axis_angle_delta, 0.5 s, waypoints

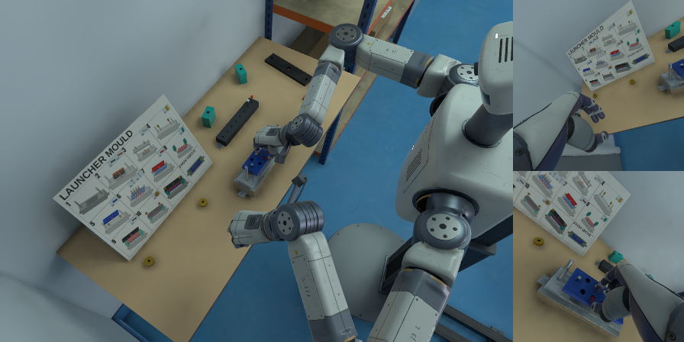R 533 7 110, 6 1 -100, 98 -18 6, 8, tips 15 31 124, 15 63 125, 6 43 74, -10 40 66, -22 40 58. L 449 320 243, -1 0 -100, -100 -9 1, 23, tips 14 -28 125, 24 -65 125, 6 -66 126, -10 -40 66, -22 -39 60. Base. Camera 324 591 1045, 19 -48 -86, -93 -37 0

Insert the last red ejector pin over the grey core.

right position: 1.1 -2.0 1.8; rotation: -0.33 0.94 -0.01 0.5; gripper: 0.8; thumb: 0.0 -0.1 0.0; index: 0.0 0.0 0.0; middle: 0.0 0.0 0.0; ring: 0.0 0.1 0.1; little: 0.1 -0.1 0.2
left position: 0.0 0.0 0.0; gripper: 2.3; thumb: 0.0 0.1 -0.1; index: 0.0 0.0 0.0; middle: 0.0 0.0 -0.1; ring: 0.0 0.0 0.0; little: 0.0 0.0 -0.1
